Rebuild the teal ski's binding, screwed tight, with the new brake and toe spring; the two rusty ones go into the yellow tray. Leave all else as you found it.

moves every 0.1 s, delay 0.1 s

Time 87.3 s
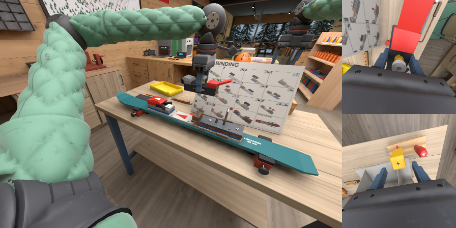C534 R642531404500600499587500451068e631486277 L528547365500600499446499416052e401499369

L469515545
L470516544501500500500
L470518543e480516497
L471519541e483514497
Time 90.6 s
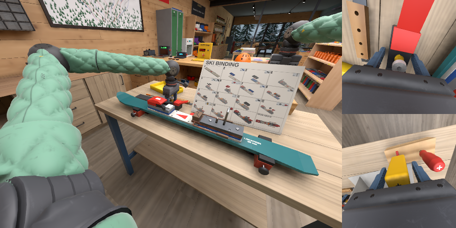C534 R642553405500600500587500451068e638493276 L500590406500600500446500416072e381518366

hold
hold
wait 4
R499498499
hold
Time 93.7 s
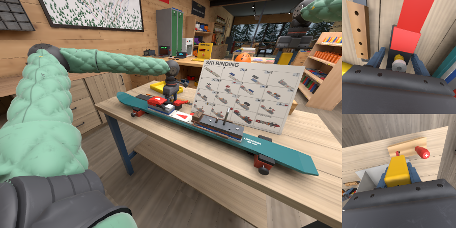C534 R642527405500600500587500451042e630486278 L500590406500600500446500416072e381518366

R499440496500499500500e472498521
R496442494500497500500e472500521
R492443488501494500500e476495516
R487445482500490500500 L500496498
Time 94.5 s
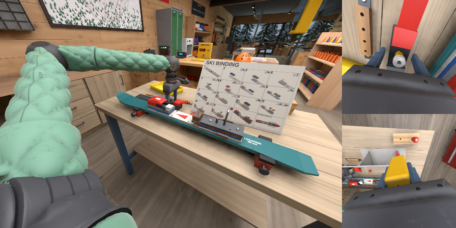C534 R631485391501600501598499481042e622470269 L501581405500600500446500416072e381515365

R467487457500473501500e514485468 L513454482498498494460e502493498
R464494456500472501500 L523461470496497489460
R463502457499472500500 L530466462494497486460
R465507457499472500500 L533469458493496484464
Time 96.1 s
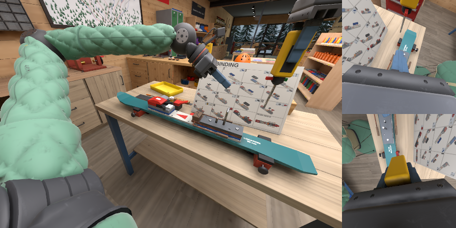C534 R579517331500600500535499594042e653473229 L554535340576559474467500406000e387506365

R498511496e503507506 L532498484
R500502498500499500500e501504505 L525499489
Re500502505 L514498493
R499497498 L504498496
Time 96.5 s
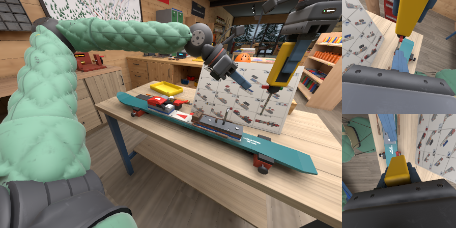C534 R578520330500600500533500594042e653474229 L564535335577558472466500406000e397499368

hold
hold
hold
hold
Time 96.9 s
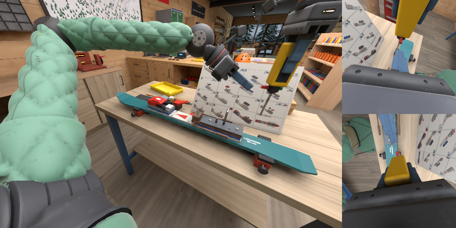C534 R579520330500600500533500594042e653474229 L564535335577557472466500406000e397499368

R501498498 L501499498
R501498498 L501499498
hold
R501498499
hold
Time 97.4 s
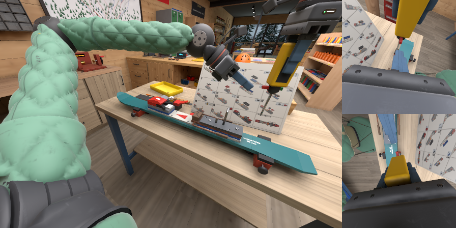C534 R579521330500600500533500594042e653474229 L565535335577557472466500406000e398499368

hold
R500498498 L507500497
L514500494
L516500493
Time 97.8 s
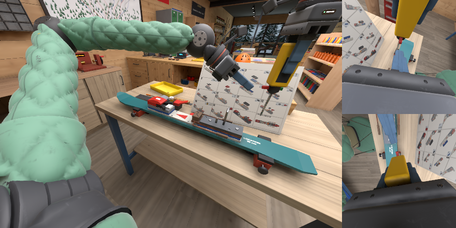C534 R579521330500600500533500594042e654474229 L566535335577557472466500406000e401497368

L514499494
L511499495
L508499496
L505498497
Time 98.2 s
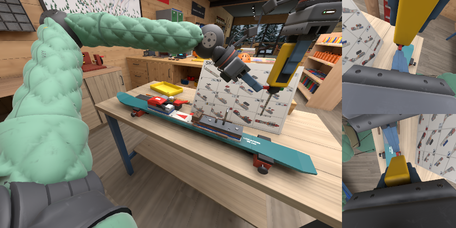C534 R579521330501600500533500594042e653474229 L572536333577557472466500406000e406494369

hold
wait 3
L500499498
hold
L500498498
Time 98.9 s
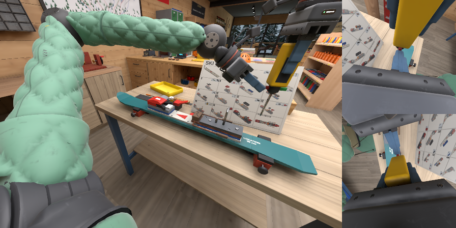C534 R579521330500600500533500594042e653474229 L572536333577557472466500406000e406494369

L500498498
hold
L500499498
L498499499
L490499502
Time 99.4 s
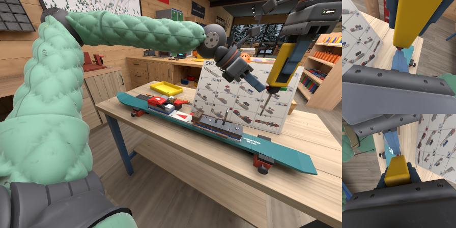C534 R579521330500600500533500594042e653474229 L572535333577557472466500406000e406494368

R499497499 L479499506
R492494501500502500500 L463498512
R482491503500503500500 L453498515
R467485508500505500500e480486520 L456500515
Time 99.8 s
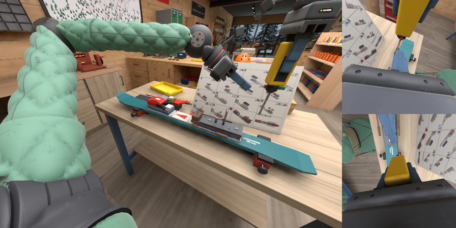C534 R575519331500600500536500593042e651472231 L558535338577557473467500406000e390504366

R456481511500507500500e470480526 L467504513501500502500
R450482513501508500500e465479530 L478515519505501509500
R448487513501509500500e463481531 L484526528509503516500
R450498513500509501500e464485532 L485532538512504522500
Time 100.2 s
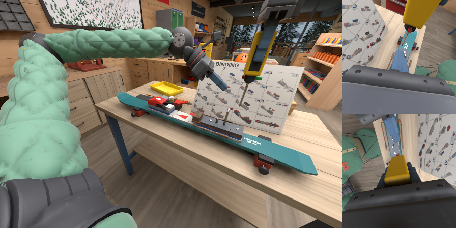C534 R555513337501600500546499589042e637463241 L547542347570567475465502407000e384509365

R456511511500508501500e470492530 L481533545514505526500
R469526507501505500500e481500526 L478532550515506529500
R482535503501503500500e492506522 L477531551515507530500
R494529500e500508516 L477529549514507529500
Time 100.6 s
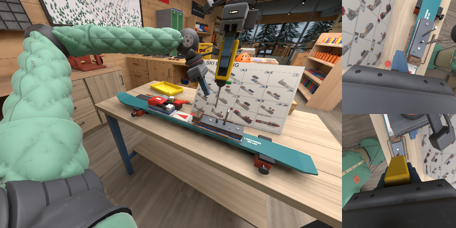C534 R541523341501600500554499584042e629460250 L538556367536592486455505411000e393502366

R499518498e501507511 L477527548513506529500
R500507497 L481520538510505523500
L487512526508504517500
L493505513505502509500
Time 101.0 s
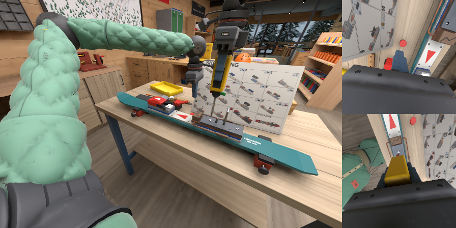C534 R540529341500600500554500584042e628462251 L529566384503600498447500415000e403495368

L498500504
L500498500501500501500
hold
hold
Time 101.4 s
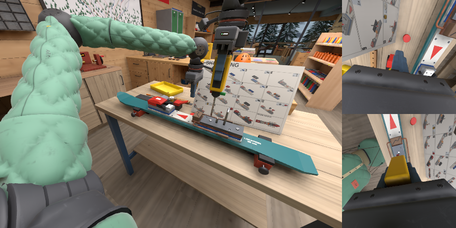C534 R540529341500600500554500584042e629462251 L529566386500600500446500416000e405494368

hold
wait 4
R500497498
R499497498
hold
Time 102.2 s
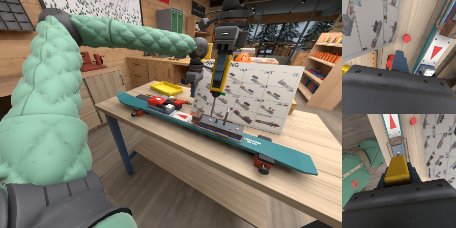C534 R540528341500600500554500584042e628461251 L529566386500600500446500416000e405494368

hold
hold
R500504498
R500510497
R500510497
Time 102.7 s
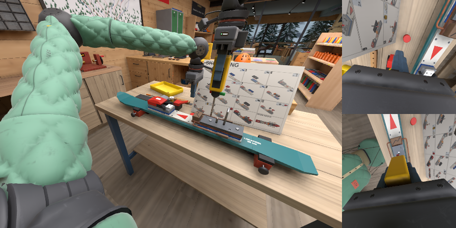C534 R539530341500600500554500584042e629462252 L529566386500600500446500416000e405494368

R501507498
hold
R500501498499500500500
L500499499
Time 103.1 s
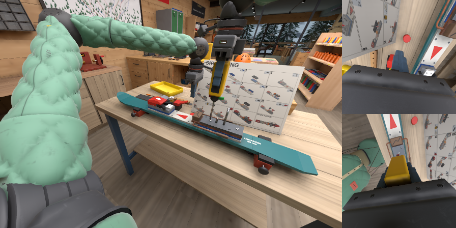C534 R540533341500600500554500584042e629463253 L529566386500600500446500416000e405494368

R500500499500500501500
hold
hold
hold
